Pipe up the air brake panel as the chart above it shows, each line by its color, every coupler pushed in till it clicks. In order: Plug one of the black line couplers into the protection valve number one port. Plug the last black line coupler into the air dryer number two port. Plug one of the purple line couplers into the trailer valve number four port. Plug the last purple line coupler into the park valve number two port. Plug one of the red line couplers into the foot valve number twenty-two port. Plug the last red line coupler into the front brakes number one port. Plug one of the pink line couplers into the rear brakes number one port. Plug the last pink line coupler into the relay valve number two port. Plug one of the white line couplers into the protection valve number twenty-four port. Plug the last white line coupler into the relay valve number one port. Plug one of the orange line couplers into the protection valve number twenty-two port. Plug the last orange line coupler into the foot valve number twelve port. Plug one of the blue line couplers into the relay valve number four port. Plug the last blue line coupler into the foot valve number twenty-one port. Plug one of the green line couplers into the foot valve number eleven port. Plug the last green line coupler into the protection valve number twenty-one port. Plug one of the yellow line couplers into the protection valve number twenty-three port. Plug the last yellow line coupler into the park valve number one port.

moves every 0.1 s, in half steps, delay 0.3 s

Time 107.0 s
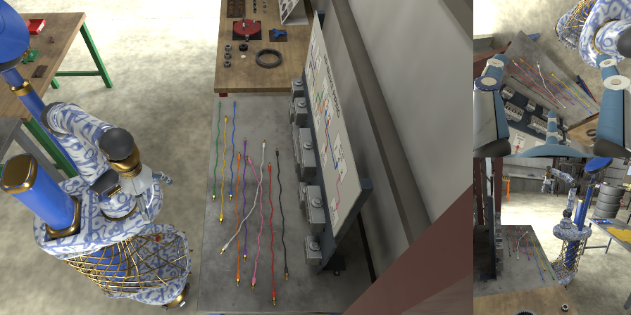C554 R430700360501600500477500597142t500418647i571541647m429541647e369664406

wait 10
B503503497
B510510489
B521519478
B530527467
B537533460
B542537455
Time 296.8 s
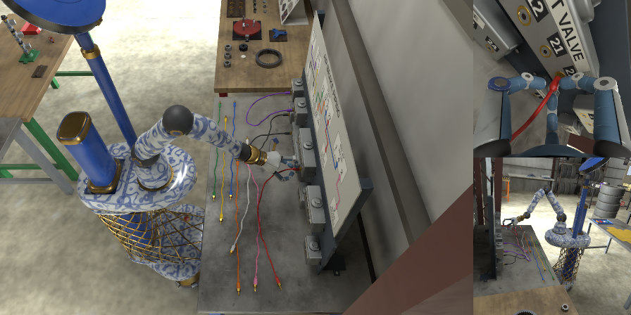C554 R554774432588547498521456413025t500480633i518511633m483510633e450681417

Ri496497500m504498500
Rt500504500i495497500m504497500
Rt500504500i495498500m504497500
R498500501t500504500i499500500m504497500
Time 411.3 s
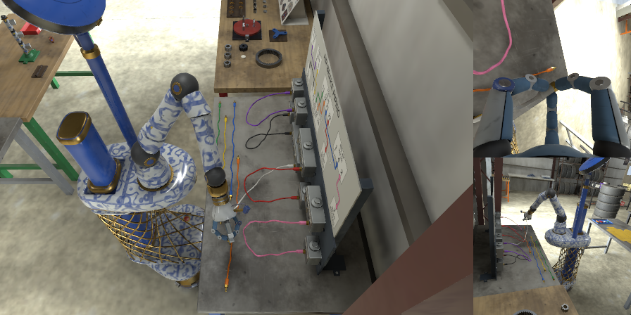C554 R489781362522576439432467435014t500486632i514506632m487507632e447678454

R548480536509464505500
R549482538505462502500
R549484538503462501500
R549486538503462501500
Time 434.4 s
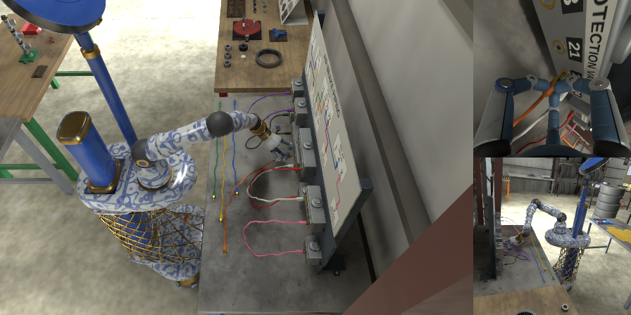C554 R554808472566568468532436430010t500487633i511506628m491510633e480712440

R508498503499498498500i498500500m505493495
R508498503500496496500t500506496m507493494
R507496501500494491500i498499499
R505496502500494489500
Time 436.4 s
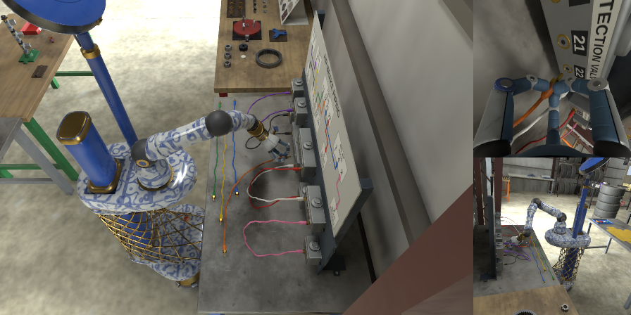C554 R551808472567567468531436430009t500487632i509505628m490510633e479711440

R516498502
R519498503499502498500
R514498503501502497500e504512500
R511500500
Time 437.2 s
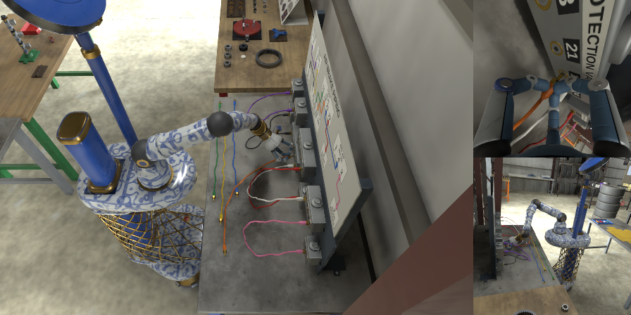C554 R555808471567566466529435430009t500487632i509505628m490510633e480713440

R507498501
R506496504501498497500i499500500
R506496504501496497500t500505497m506495496
R503496503499494494500t500506497i498499499m507495495
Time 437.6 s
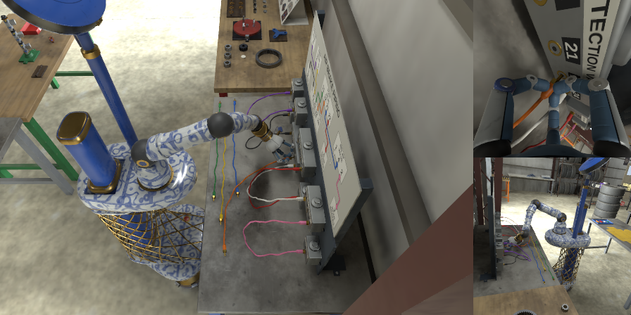C554 R556809471567566466529435430009t500486632i509505628m490509633e481714440

R503494503500494489500
R503496503m507494495
R503498503499498498500
R503498501499498498500i501500501
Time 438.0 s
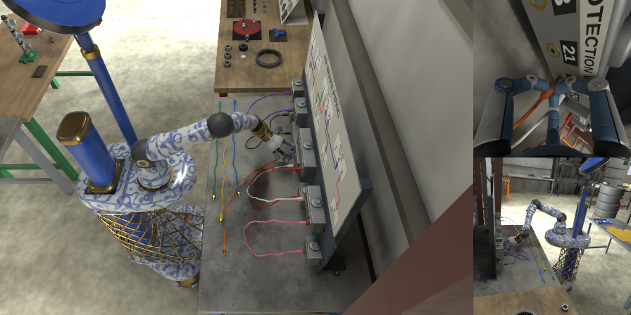C554 R557808471570563468528434431009t500487632i508505628m490510633e480713440

R503498501
hold
hold
hold
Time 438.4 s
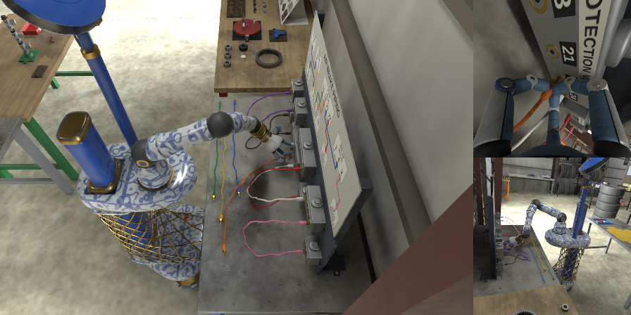C554 R557808472572562469528433431008t500487632i508504628m490510633e480713440

hold
R504498500499498494500t500508495i497498498m512491491
R504498500498494486500t500509494i496498497m513490490
R505498502499492483500i495498496m513490489
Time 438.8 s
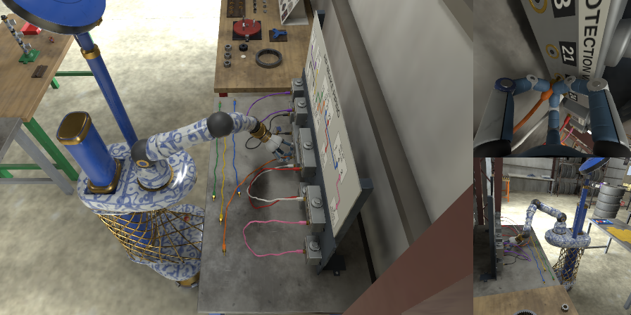C554 R557808472573562469528433431009t500487632i508504628m490510633e480713440

R505498502501492482500i496499498
R505498502499492483500i498499499
R505498502498494486500
hold
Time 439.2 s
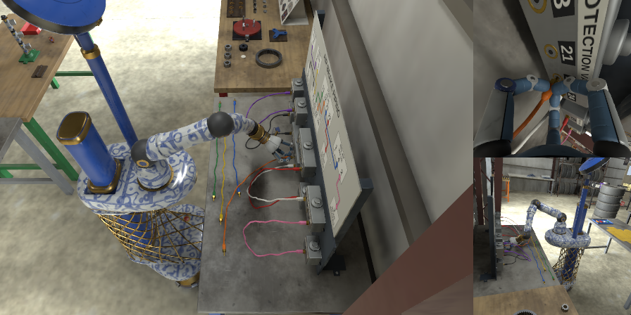C554 R558807472579554472524430433007t500487632i506503626m491511633e481714441

R505498502500498496500
Rt500510493i499500500m512488488
hold
hold
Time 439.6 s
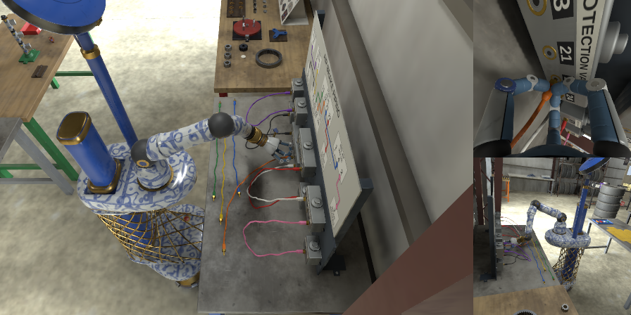C554 R558807472584548474521428434007t500487632i506503626m491511633e481715441

R500500500499498498500t500507495m509491492
R494502501500496496500t500502499i499500500m503497498
R485504500500496496500t500499500i501500500m499500500
R478506501500494496500t500498500i501501500m498500500
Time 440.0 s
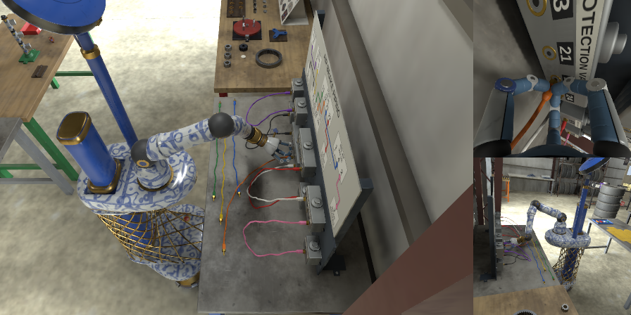C554 R558807472585547475520427434007t500487632i507504626m491511634e481715441

R478508499500494496500t500497500i502501500m497500500
R480508498500496496500t500497500i503502500m497501500
Rt500496500i505503501m495501499
Ri507504503m495499499
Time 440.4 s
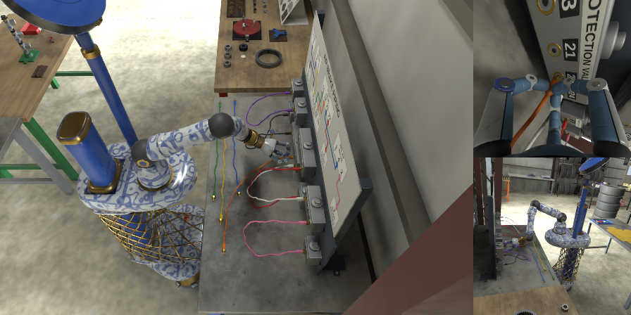C554 R554808472587544478520427435012t500485632i509505627m489512634e481716441

Ri505503504m496498499
Rt500506500i500500505m503494500
Rt500506500i499500503
Rt500505500i497499502
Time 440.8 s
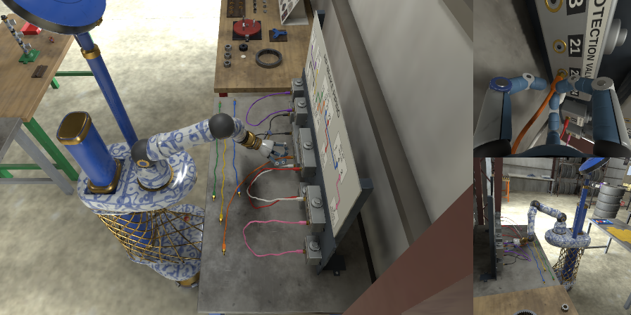C554 R553809472588543478520427435021t500481632i515508630m484512633e481716441

Rt500504500i496498500m505497499
Rt500504500i500499500m505497499
Rt500504500i500500499m506497499
Rt500505500m502500499
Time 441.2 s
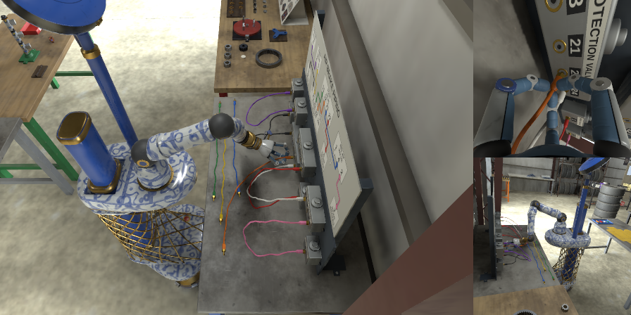C554 R553809472588543478520427435012t500488633i513508633m488507633e481716441

Rt500505500m501500499
Rt500503497i494497497m507496495
R502500499t500503497
Rm508494495
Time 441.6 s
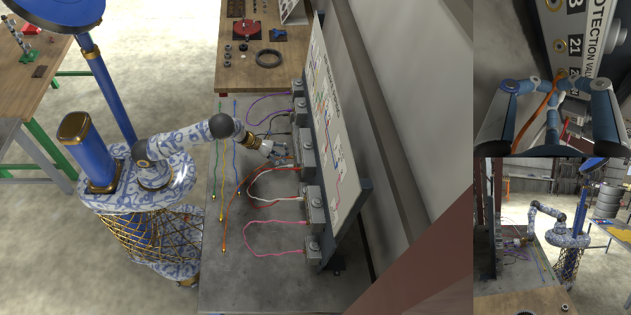C554 R553809472588543478520427435009t500493633i514508633m489507634e481716441

hold
hold
hold
R502500499
R504498500
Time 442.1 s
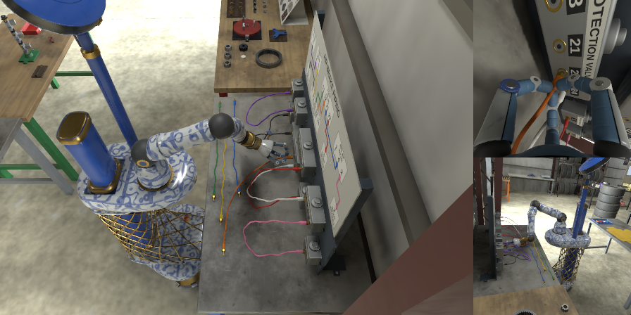C554 R553809472588543478520426435008t500492633i514507633m489506634e481716441

R506496499
R511494500i494497497
R514494498i493497496
R517496499t500505497i493496496m509495494
R522498499i492496495m510494493
R523498499t500507496m511494493
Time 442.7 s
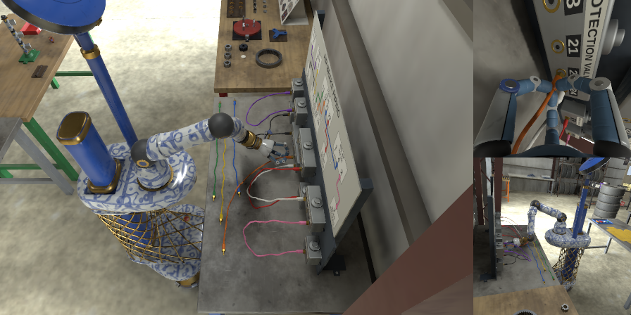C554 R553808472588543478520427435008t500491632i513507632m489506634e481715441

R525500498i492496495m513494492
R523500497
Rt500509494i491495495m514494490
R516498497
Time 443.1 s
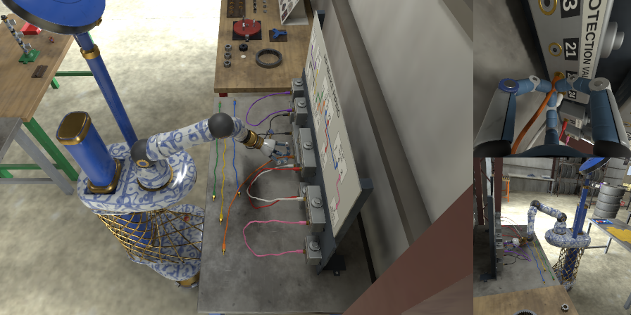C554 R555808472588543478520427435008t500490633i511507631m488505634e481716441

R506500498t500510493i491495495m516493489
R495500498e501502493
R495500498t500512492i489494494m517493488
Ri488494493m518492488
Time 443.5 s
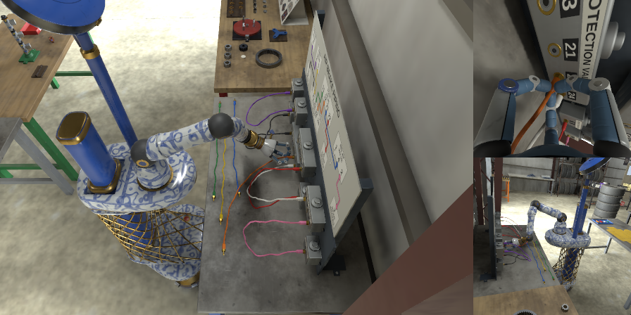C554 R555808472588543478520426435008t500490633i511506630m488505634e481716441

Rt500512491i488493492m518492486
Rt500513490i487493491m519491485
hold
Rt500507493i491495494m513494489
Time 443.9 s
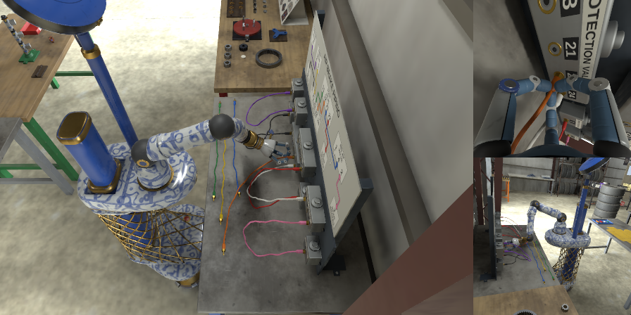C554 R555808472588543478520426435008t500490634i511506631m488505634e482716440

Rt500497497i500500499m502501495
Rt500489499i506504501m495505498
Rt500488500i507505502m493506499
Rt500492501i507505502m493505501
Ri503502501
Rm499501500
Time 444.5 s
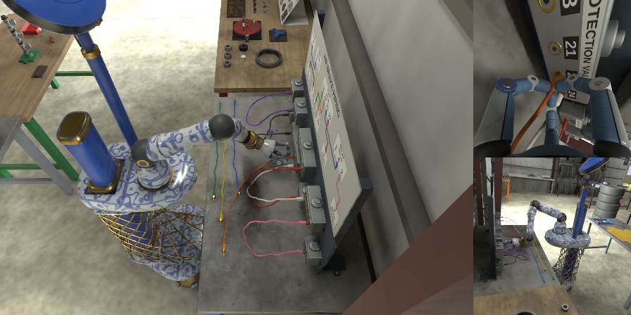C554 R555808472588543478520426435020t500481633i515509632m485508632e482716440

R496498502
R485492505
R470482506
R457476506500504509500
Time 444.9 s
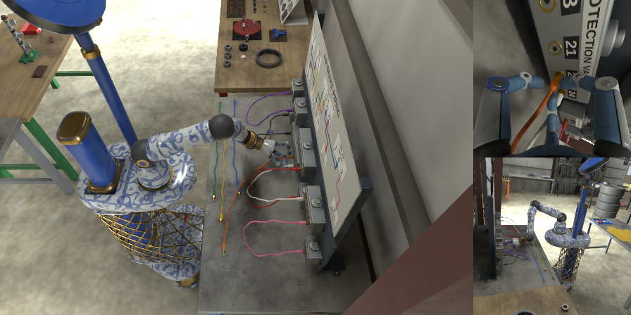C554 R555808472588543478520427435028t500478633i519511632m481511633e481716440

R449478503497508519500
R443482499499512533500
R436486493500516546500
R421486493504514544500e467448479
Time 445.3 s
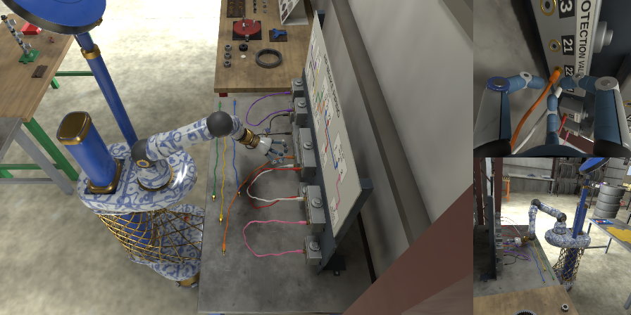C554 R546804473584548476523428435027t500478633i519511632m481511632e478709441

R405486498505510537500e467452475
R397486499506506528500e465454480
R399488494507504521500e464456483
R413492470509514516500e466460478
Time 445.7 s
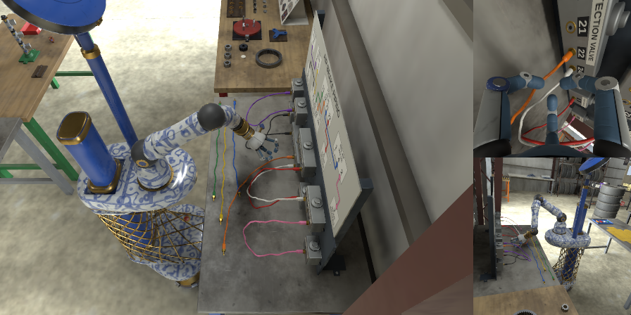C554 R531802472567569472536437431027t500478633i519511632m481511632e471698437

R431494443511528510500e467466469
R452498420511538506500e468472462
R466500406511544504500e468476457
R471498399512548503500e465476454
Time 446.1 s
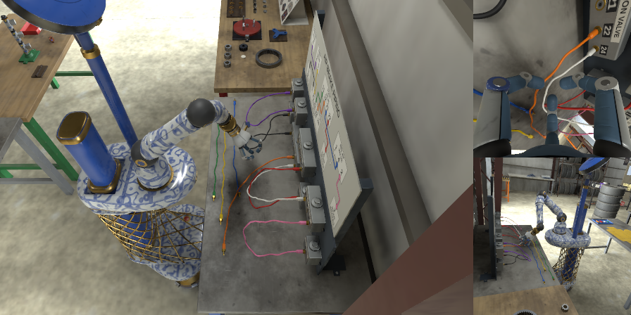C554 R509800467554579471536447423027t500478633i519511632m481511632e464689433

R471498397512548502500e463476455
R471498397512548502500e462478458
R471498399511548500500e459478461
R471498399511548500500e458480464
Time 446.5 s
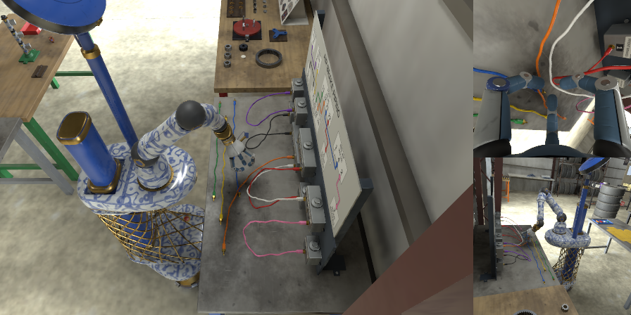C554 R502800446542583463508456411027t500478633i519511632m481511632e456684423

R471498399509548500500e457484466
R473498398508548499500e458486468
R473500398510548498500e460488469
R472504401509548496500e466492467
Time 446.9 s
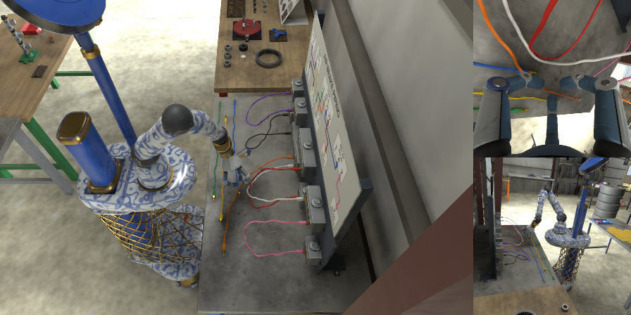C554 R495800423528586458476464410027t500478633i519511632m481511632e446679415

R472508401509546496500e473500464
R472516401507546497500
R472524401507546497500
R474530405507546495500
